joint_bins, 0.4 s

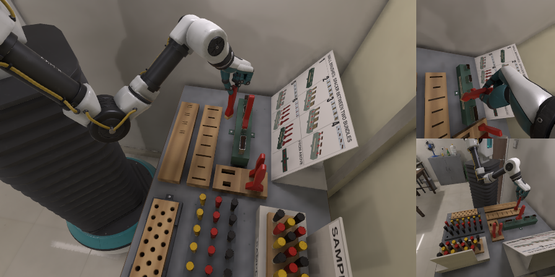R joints 19 11 107 8 -88 -7, 513 -299 218, 1 -14 -99, 99 11 -1, 1, tips 15 36 124, 16 60 126, 6 45 62, -10 43 56, -22 41 51. Torso joints 450. Base. Camera 133 -693 704, 35 47 -81, 83 -56 3

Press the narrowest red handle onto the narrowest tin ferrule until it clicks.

173 117 60 156 146 63 0 128 128 128 128 128 128 128 128 128 128 128 128 128 128 128 128 128 128 128
